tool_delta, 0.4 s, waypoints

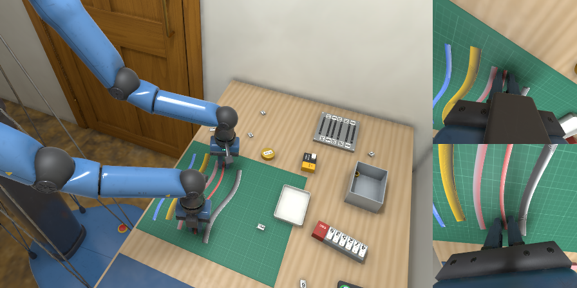R -64 893 465, 0 100 0, 99 0 -11, 17. L 27 894 706, 0 100 0, 100 0 -6, 14. Base. Camera 907, 0 74 67, 100 0 0

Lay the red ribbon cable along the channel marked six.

R500500505 L500499504500500500500 B500500500
